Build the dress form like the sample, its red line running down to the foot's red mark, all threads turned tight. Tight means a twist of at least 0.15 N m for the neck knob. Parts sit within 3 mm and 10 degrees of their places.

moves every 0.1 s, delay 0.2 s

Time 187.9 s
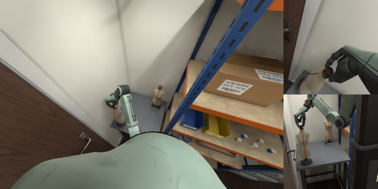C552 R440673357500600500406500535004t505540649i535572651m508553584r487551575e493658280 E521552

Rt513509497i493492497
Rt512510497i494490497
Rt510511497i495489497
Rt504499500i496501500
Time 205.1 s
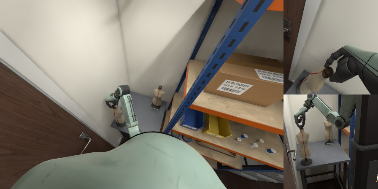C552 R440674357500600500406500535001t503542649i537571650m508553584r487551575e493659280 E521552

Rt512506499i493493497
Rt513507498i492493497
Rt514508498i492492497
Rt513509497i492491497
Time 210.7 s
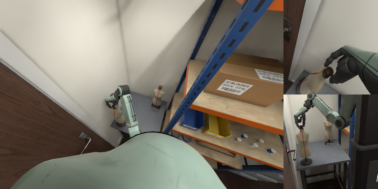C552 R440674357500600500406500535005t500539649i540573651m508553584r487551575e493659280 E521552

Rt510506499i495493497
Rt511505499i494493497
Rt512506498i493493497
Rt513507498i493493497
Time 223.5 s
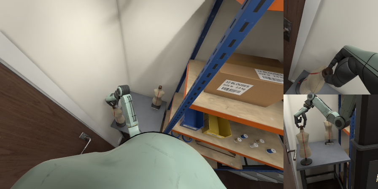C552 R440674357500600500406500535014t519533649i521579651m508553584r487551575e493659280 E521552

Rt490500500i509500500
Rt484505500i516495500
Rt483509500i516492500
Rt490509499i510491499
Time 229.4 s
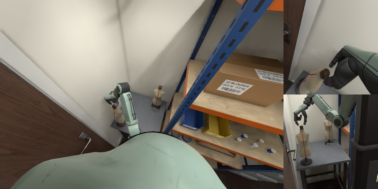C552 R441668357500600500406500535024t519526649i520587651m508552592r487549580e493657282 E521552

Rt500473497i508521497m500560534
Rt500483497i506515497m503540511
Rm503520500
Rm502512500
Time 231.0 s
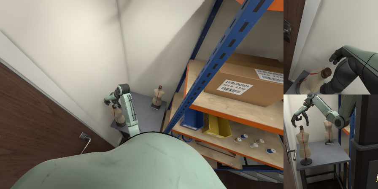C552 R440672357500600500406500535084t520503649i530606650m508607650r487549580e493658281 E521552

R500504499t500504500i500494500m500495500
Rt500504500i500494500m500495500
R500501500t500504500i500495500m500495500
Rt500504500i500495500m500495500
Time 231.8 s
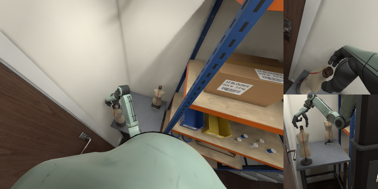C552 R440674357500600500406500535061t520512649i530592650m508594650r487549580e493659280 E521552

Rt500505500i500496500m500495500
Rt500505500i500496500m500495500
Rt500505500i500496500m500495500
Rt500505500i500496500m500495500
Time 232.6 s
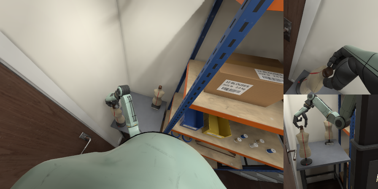C552 R440674357500600500406500535038t520524649i530582650m508581650r487549580e493659280 E521552

Rt500506500i500496500m500495500
Rt500506500i500501500m501500500
R501500500t500506500m500501500
Rt500506500
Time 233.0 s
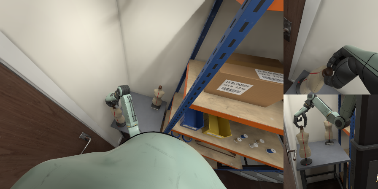C552 R440674357500600500406500535028t520531649i530578650m508577650r487549580e494659280 E521552

Rt500504499i500498500m500497499
Rt501511497i499493499m500492497r500500497
Rt501517494i499489497m500488495r500500496
Rt502521493i499488497m499487495
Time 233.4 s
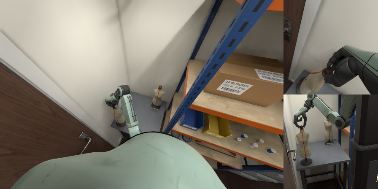C552 R440674357500600500406500535025t520535649i531580650m508578650r487549580e493659280 E521552

Rt502523492r500500497
Rt502525492i498488496m499487495r500500497
Ri498487496r500500497
R500500500t502526491r500500497
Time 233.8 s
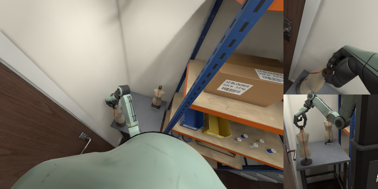C552 R441674357500600500406500535022t520536648i531578650m508575649r487549575e494659280 E521552

Rt502527491m500487495r500501497
R500503500i498486496r500501497
R500507500t502528490m499486494r500501497
R500507499500506500500t503530489i498485495r500501497
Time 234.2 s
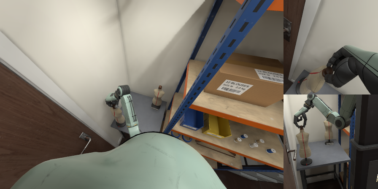C552 R440674357500600500406500535022t520536648i531578650m508575649r487549571e493659280 E521552

R500507500500512500500t503533487i498484495m499484493
R500507500499515500500r500502499
R500507500499516500500
R500507500500516500500t506532488
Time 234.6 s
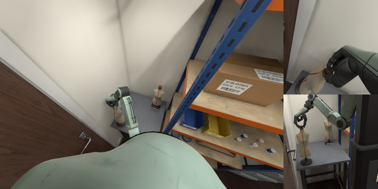C552 R440675358499600501411499546020t518536648i532577649m507575649r487551568e494659278 E521552

R500507500500516499500
R500507501499517499500t509532488
R500507501499517499500
R501507500500516499500
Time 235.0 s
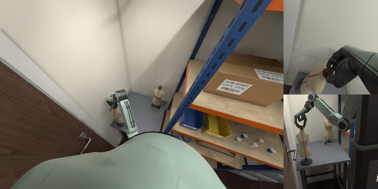C552 R440675358499600500424499565020t515537648i532576649m507575649r487552568e494661273 E521552

R501507500500516500500
R500507500499517500500t510533488i496484495
R501507501499517499500
R500507501500516499500
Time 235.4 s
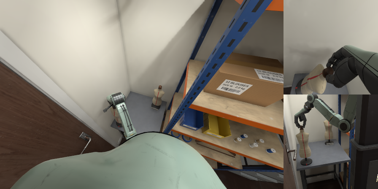C552 R440675357499600501442499581020t515537648i532576649m507575649r487552568e494662269 E521552

R501507500500517499500t511533487
R501507500499517499500
R501507501499517499500
R501507500499517500500t512533487i496484494
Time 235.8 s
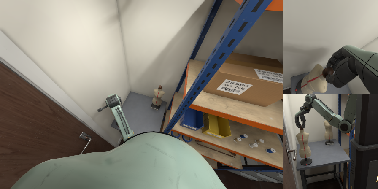C552 R440675357499600501463499593020t516537648i532576650m507575649r487552568e493662267 E521552

R501507500499517500500
R501507500499517499500
R501507500499517499500
R501507500499517499500
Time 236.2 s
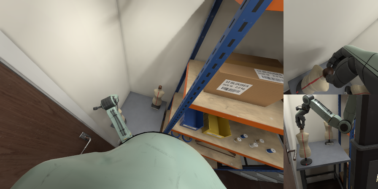C552 R440675357499600500487499599020t516537648i531576649m507575649r487552568e491662267 E521552

R501506500499516499500t514533487i497483494
R501504500499511499500
R501502500
hold
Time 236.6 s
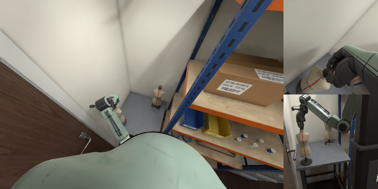C552 R440675357499600500508500600020t515537648i531576649m507575649r487552568e488661268 E521552

hold
R501501500t509521494i497490497m500490496
R501499500t501504499i499498499m500498499
Rt499500500i500500499m500501500
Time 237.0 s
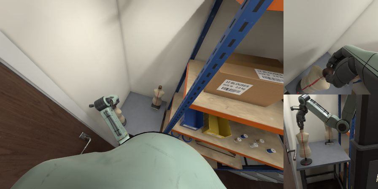C552 R440674357499600500510500600020t517536648i532577649m507575649r487552568e487661268 E521552

Rt499500500i501500500
Rt499500500i500501500m500501500
Rt500500499m500501500
R500496500t500497499i499503500m500504500
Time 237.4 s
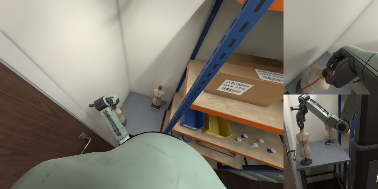C552 R440674357500600500511500599024t516534648i532579649m507577650r487552568e487661268 E521552

R500491500t502491500i499508500m500509500r500498505
R502484500501500501500t503489501i499512500m500511500r500497508
R505480500501500502500t503489501i500512500m501511500r500497508
R512482500500500505500t502490500i500510500m501510500r500499506
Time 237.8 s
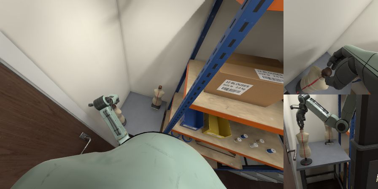C552 R441671357500600500511500599036t517529648i531584650m507583650r487551571e486661269 E521552

R520487501501500509500t501493500r500500504
R528494502501500513500i500502500r500500503
R534498502501500515500
R536500502502500516500
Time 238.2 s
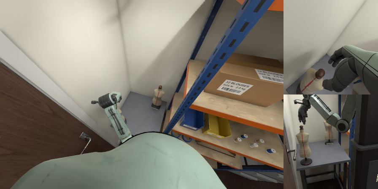C552 R447665357489599501511500599059t519517648i531596650m508595650r487549578e489661269 E521552

R535501501502500516500
R534501501502500515500
R533501502502501515500
R531502502501501515500
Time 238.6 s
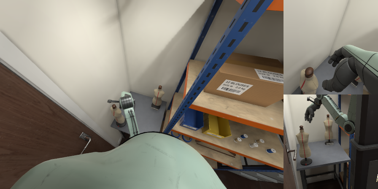C552 R461664358465594504510500599060t519516649i531596650m508595650r487549580e499664261 E521552

R529502501501500513500
R522501501502500510500
R514501501501501506500
R507501500500501503500
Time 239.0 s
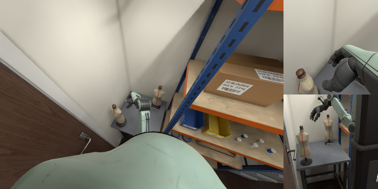C552 R473664359446584506511500599060t519516649i531596650m508595650r487549580e504665253 E521552

hold
hold
hold
hold
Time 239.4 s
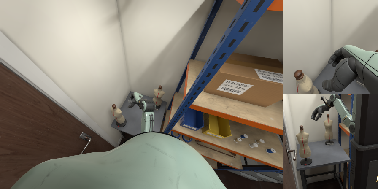C552 R476664359443582507511500599060t519516649i531596650m508595650r487549580e505665251 E521552

hold
hold
hold
hold
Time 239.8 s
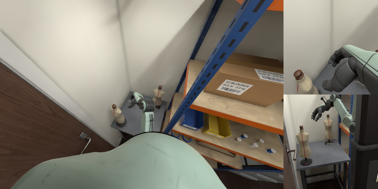C552 R476664359443582507512500599060t519516649i531596650m508595650r487549580e505665251 E521552

hold
hold
hold
hold
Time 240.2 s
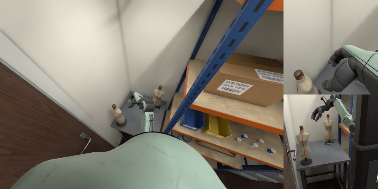C552 R476664359443582507512500599060t519516649i531596650m508595650r487549580e505665251 E521552

done
